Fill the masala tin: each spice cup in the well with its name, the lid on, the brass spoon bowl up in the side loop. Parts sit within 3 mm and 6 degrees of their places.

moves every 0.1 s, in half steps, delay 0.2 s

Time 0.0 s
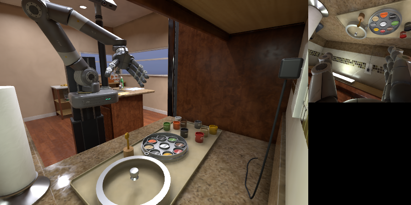C514 R468509420526563427585520548152t500408676i530590678m500590678r470590678e365429437

hold
Ri500503499r500503499
Ri500513494r500513494
Ri500520490r500520490
Ri500528482r500528482
Ri500522485r500522485
Ri500515489r500515489
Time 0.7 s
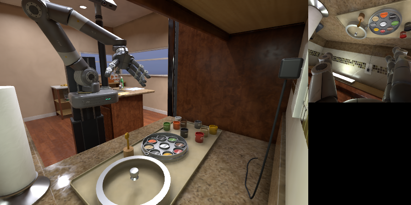C514 R468509420526563427585520548152t500408676i530605672m500590678r470605672e365429437

Ri500508494r500508494
hold
Rt500501500m500499500
R504500498506506499500t500509500m500491500
R509500493516514501500t500512500m500488500
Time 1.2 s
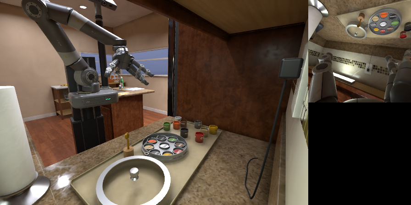C514 R468509420526563427585520548152t500407676i530624657m500590678r470624657e365429437

R517502487524524502500t500511500m500489500
R521504482530534501500t500509499m500490499
R525504482532544501500t500508499m500489499
R527502482530552497500t500507500m500489500
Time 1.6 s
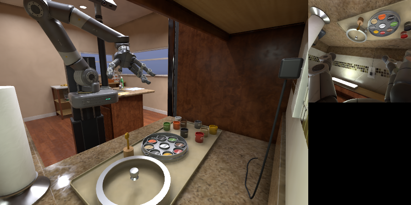C514 R470510418519571432590516541137t500418676i530625657m500578679r470625657e369428437

R528504480526556494500t500507500m500488500
R526504480519558492500t500507500m500488500
R524504480515558489500t500508500m500488500e562498503
R525506482511558485500t500508500m500488500e551508484
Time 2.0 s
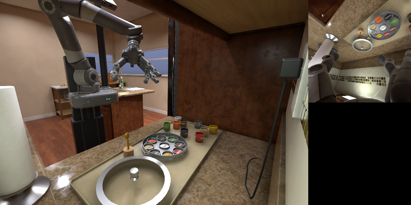C514 R475511415496585447599509507116t500426676i530625657m500566678r470625657e384423441

R518506480507552485500t500508500m500488500e539510481
R515504485503544486500t500509500m500488500e525510484
R509502491499528490500t500509500m500488500e513508487
Rt500510500m500490500e503502494
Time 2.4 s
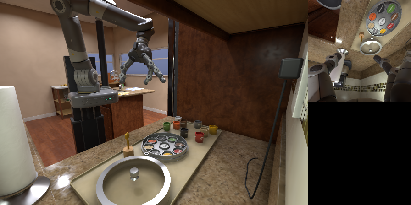C514 R480512411483590459593501464093t500435676i530625657m500551678r470625657e396424440

R500500500500500498500t500510500m500495500
Rt500510500m500497500
Rt500511500m500498500
Rt500511500
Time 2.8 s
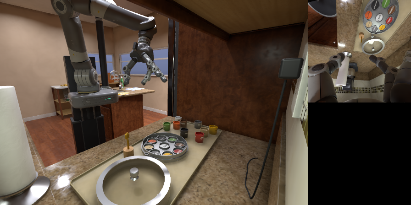C514 R481513410482590461588497452071t500445676i530625657m500539678r470625657e398424438

Rt500501499m500497499
R500504500500502500500t500507498i500497503m500487497r500497503
R502508502500506498500t500505500i500499500m500501500r500499500e507498507
R502510504500508498500t500508499i500498501m500492499r500498501e509496515
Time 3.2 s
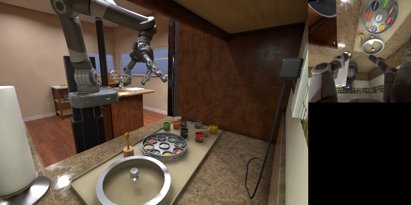C514 R481513410483590461588497453059t500455676i530625657m500537678r470625657e398424438

R502512504500508498500t500503501i500502498m500507502r500502498e509494515
R502514504500510496500e511494515
R502516504502514496500i500502499m500506501r500502499e514492519
R502518506501518494500e514492523
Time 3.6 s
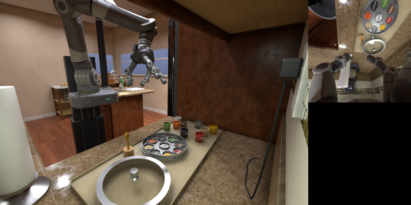C514 R482515410482591462585495448047t500461675i530623658m500531677r470623658e400424440

R504518506499520492500e514490527
R504516504499522490500e513490531
R504514504499524488500e511490535
R504512502499526486500e509488537
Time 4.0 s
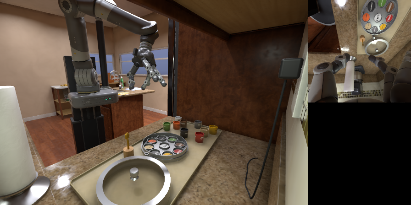C514 R482519411480591464577492437054t500460676i530625657m500537678r470625657e403422445

R506508499497528484500e507488540
R508504499496530480500e506488542
R510500497498532478500e502488544
R509494493498534476500e500488544
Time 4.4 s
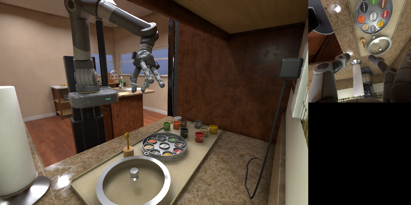C514 R484522412482593467562484423054t500460676i530625657m500537678r470625657e406420452

R511488491498536474500e496490545
R513482491498536472500e490490545
R515474489497536468500e486490543
R515470487497536468500e483490542
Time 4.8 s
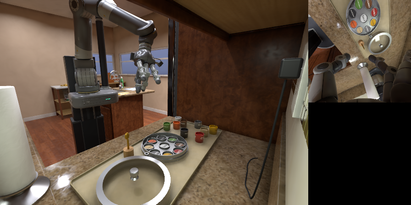C514 R486521411490594468536474410054t500460676i530625657m500537678r470625657e406418461

R515466485497536466500e481492540
R517462485499534466500e477492538
R515456485501532464500
R515454485501532464500
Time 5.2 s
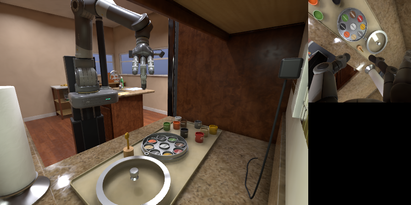C514 R490515408504594467502467406054t500460676i530625657m500537678r470625657e403416470

R508454481503532466500
R508454481503528468500
R509454483503524468500e472498520
R507454483503524470500e471500514
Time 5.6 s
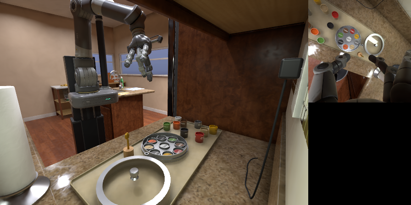C514 R493505404520592465470472409054t500460676i530625657m500537678r470625657e398415477

R507454483505522469500
R503460484504518476500
R501470488502516480500
R501474490503512484500
